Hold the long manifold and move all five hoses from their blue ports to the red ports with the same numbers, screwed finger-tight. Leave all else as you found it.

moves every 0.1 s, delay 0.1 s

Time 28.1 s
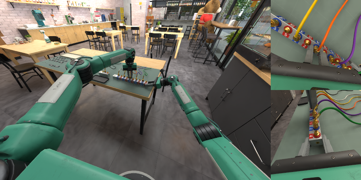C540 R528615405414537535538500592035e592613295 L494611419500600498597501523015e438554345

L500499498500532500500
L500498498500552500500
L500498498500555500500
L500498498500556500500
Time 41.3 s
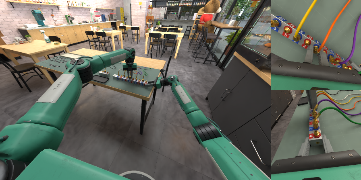C540 R528615405414537536538500592035e592613295 L494611419500600498597501522015e439553345

L500499498501532500500
L500499498500552500500
L500499498500555500500
L500499498500556500500
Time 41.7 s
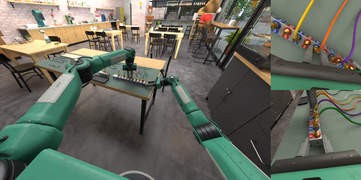C540 R528615404414537536538500592035e592613295 L494611419500600498597500478018e438554345

L500499498500556500500
L500498499500556500500
L500498499500551500500
L500498498500532500500
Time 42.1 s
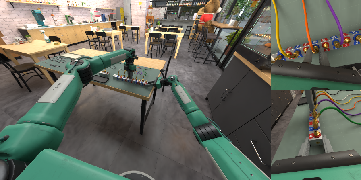C540 R528615404414537536538500592035e592613295 L494611419499600499549499413018e438555345

L501499498500511500500
hold
L500499498500500500500
hold
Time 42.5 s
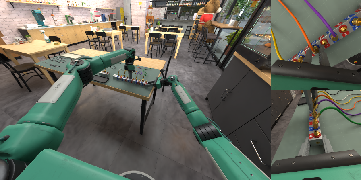C540 R528615404414537536538500592035e592613295 L494611419499600499532499405018e438555345

hold
hold
L500498499500477500492
L500498499500453500500
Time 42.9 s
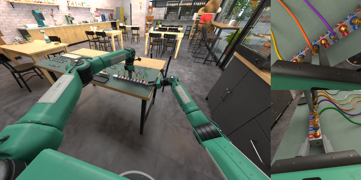C540 R528615404414537536538500592035e592613295 L494611419499600499535499406018e438555345

L501499498500445500493
L501499498501444501500
L500499499501444501500
L500499499500445500500
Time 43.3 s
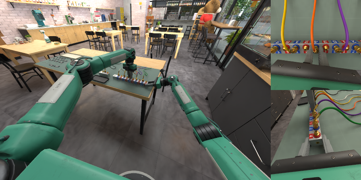C540 R528615405414537536538500592035e592613295 L494611419499600498593500462015e438554345

L500499499500444500500
L500499499501452501510
L500499499501491501503
L500499499500533500500
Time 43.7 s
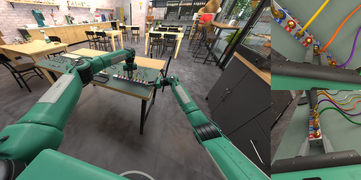C540 R528615405414537536538500592035e592613295 L494611420499600499595501531021e438554345

L500498498499552499500
L500498498500555500500
L500499498500555500500
L501499498500556500500e505501500
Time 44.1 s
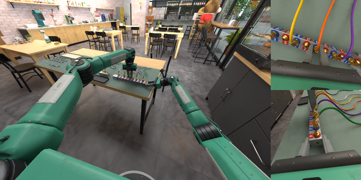C540 R528615404414537536538500592035e592613295 L494611419499600498591500458018e438555345

L501499498500556499500
L500498498500547499492
L499499499500509500500
L500499499500468501492
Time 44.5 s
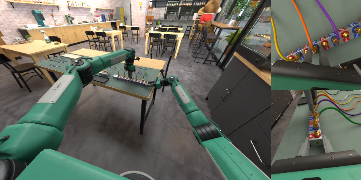C540 R528615404414537536538500592035e592613295 L494612419500600498542499409015e438555345

L500499499500448501500
L500499499501444500493
L500499499501444500500
L500499499500444501500
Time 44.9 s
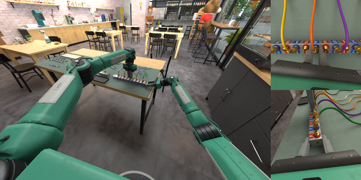C540 R528615405414537536538500592035e592613295 L494612419500600498593500462015e438555345

L500499499500444501500
L500499499501453501510e506496500
L500499499501491500503
L500499499500532500500
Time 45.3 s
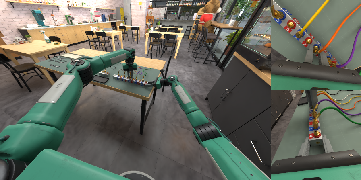C540 R528615405414537536538500592035e592613295 L494612419499600498595501531025e438554345

L500498498500552500500
L500498498500556500500
L500498498500555500500
L501499498500555500500
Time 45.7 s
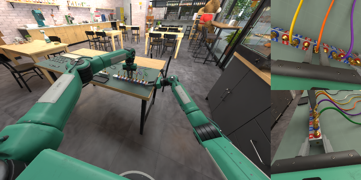C540 R528615404414537536538500592035e592613295 L494611419499600498591500458018e438554345

L500499498500556499500
L500499499500548499492
L500498499500509500500
L500498499500468501500
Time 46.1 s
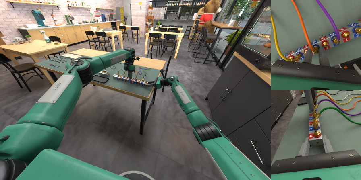C540 R528615404414537536538500592035e592613295 L494612419500600498542499409015e438555345

L500498498500448500500
L500499499501444500493
L500499499501445501500
L500499499500444501500
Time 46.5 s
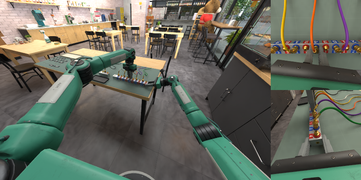C540 R528615404414537536538500592035e592613295 L494611419500600498593500462015e438555345

L500499499501444501500
L500499499501452501510
L500499499500491500503
L500499499500533500500
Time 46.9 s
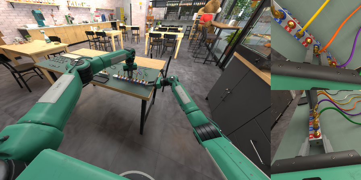C540 R528615405414537536538500592035e592613295 L494612420500600498595501532022e438554345

L500498498500552500500
L500498498500556500500
L500499498500556500500
L500499498500556500500
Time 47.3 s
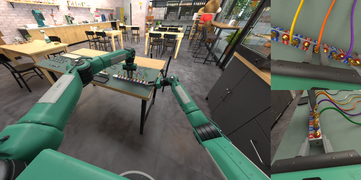C540 R528615404414537536538500592035e592613295 L494611419499600498591500458018e438555345

L500499498500556500500
L500499498500548499492
L501499498500509500500
L500498499500467500500e508498501
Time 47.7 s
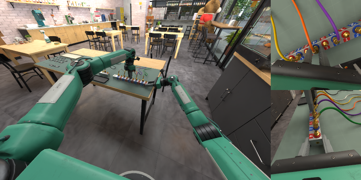C540 R528615404414537536538500592035e592613295 L494612419500600498541499409015e438556345

L501498499500448500493
L500498499501444500500
L500498499501444501500
L500498499500445501500
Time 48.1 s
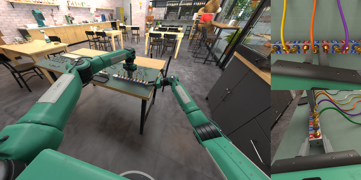C540 R528615405414537536538500592035e592613295 L494611419500600498593500462015e438554345

L500499499500444501500
L500499499501451501510
L500499499501491500503
L500499498500533500500
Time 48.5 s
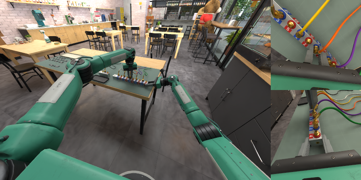C540 R528615405414537536538500592035e592613295 L494611420499600498595501531025e438554345

L500498498500552500500
L500498498500556500500
L500498498500556500500
L500499498500556500500
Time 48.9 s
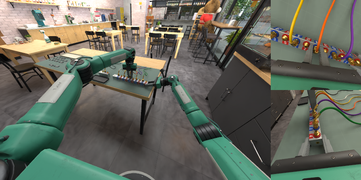C540 R528615404414537536538500592035e592613295 L494611419499600498591500458018e438554345

L500499499500555499500
L500499499500548499492
L500499498500509500500
L500499498500468501500
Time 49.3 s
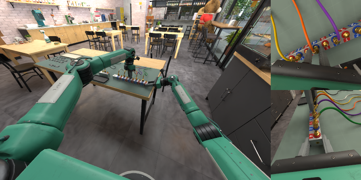C540 R528615404414537536538500592035e592613295 L494611419500600499542499409015e438555345

L500499498500448501500
L500499498500445500493e505498500
L500499498501444500500
L500499498501444501500
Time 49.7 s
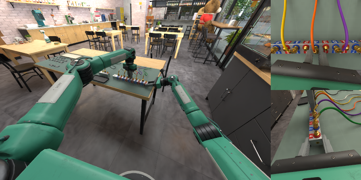C540 R528615404414537536538500592035e592612295 L494611419500600498592500462015e438554345

L500499498500444501500
L500499498500451501510
L500499498500491500503
L500499498500532500500
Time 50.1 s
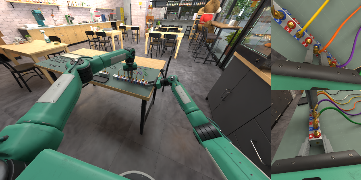C540 R528615404414537536538500592035e592613295 L494611419499600498595501531025e438554345

L500498499500552500500
L500498499500556500500
L500498498500556500500
L500499498500555500500
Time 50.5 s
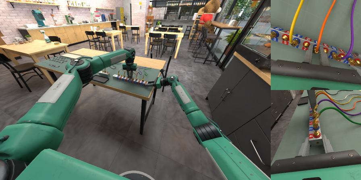C540 R528615404414537536538500592035e592613295 L494611419499600498591500458018e438554345

L501499498500556500500
L500499499500552500500
L500498499500532500500
L500498498500511500500
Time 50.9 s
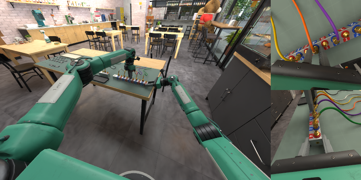C540 R528615404414537536538500592035e592613295 L494611419499600499535499406018e438555345

hold
hold
hold
L500499499500477500492
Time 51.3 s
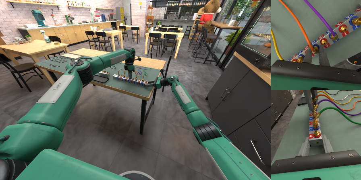C540 R528615404414537536538500592035e592613295 L494611419499600499532499405018e438555345

L500499499500453500500
L501499498500445500500
L501499499501444500500
L500499499501445501493
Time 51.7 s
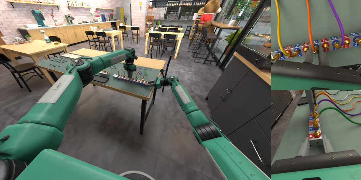C540 R528615405414537536538500592035e592613295 L494611419500600498583499444015e438555345

L500499499500444501500e508497500
L500499499500444501500
L500499499501452501510
L500499499501491500503
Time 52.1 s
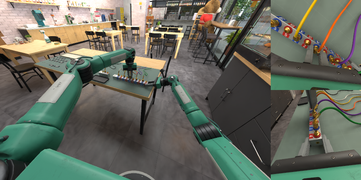C540 R528615405414537536538500592035e592613295 L494611419499600498597501523015e438553345

L500499499500533500500
L500499498500552500500
L500499498500556500500
L500498498500555500500
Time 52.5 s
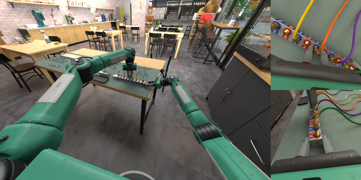C540 R528615404414537536538500592035e592613295 L494611419500600498597500477018e438554345

L501498498500555500500
L500498498500555500500
L500499498500548500492
L500499498500510500500
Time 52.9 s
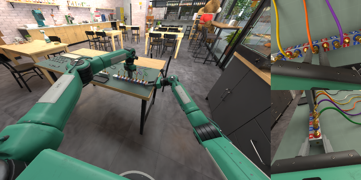C540 R528615404414537536538500592035e592613295 L494611419499600499550499413018e438555345

L500499498500468500493
L500499498500448500500
L500499498500444500500
L500499499500444500500
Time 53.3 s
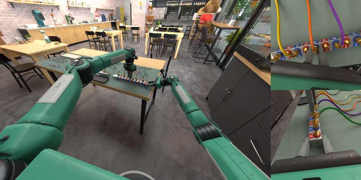C540 R528615404414537536538500592035e592613295 L494611419499600498583499444015e438555345

L500499499500445501500
L500499499501445501500
L500499499501451501510
L500499499500491500503
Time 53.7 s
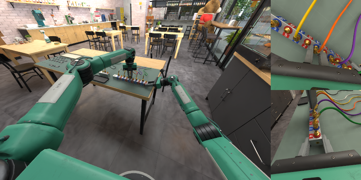C540 R528615405414537536538500592035e592613295 L494611419499600498597501523015e438554345

L500499498500533500500
L500499498500552500500
L500499498500556500500e505500500
L501498498500555500500
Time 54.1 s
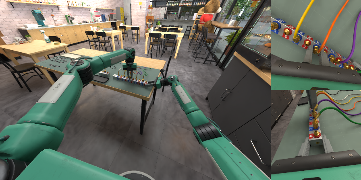C540 R528615404414537536538500592035e592613295 L494611419499600498597500477018e438554345

L501498498500555499500
L500498499500556499500
L500499499500548500492
L500499498500509500500
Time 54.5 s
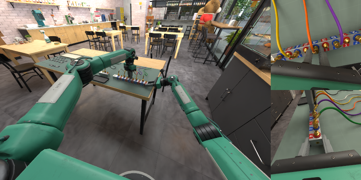C540 R528615404414537536538500592035e592613295 L494611420500600499550499413018e438555345

L500499498500468500500
L500499498500448500500
L500499498500444501493
L500499498500444501500
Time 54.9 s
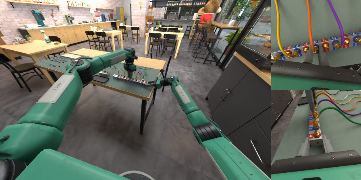C540 R528615404414537536538500592035e592613295 L494611419500600498583499444015e438555345

L500499498500444501500
L500499498501445501500
L500499498501451501510
L500499498500487500503
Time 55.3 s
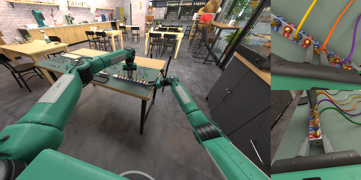C540 R528615404414537536538500592035e592613295 L494611419499600499597501522015e438554345

L500499498500524500500
L500499499500542500500
L500499499500545500500
L500498498500545500500
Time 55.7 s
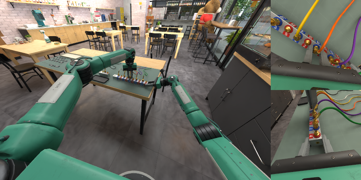C540 R528615404414537536538500592035e592613295 L494611419500600498599500489018e438555345

L500498498500539500492
L500499498500508500500
L500499499500473500493e507497500
L500499499500457500500
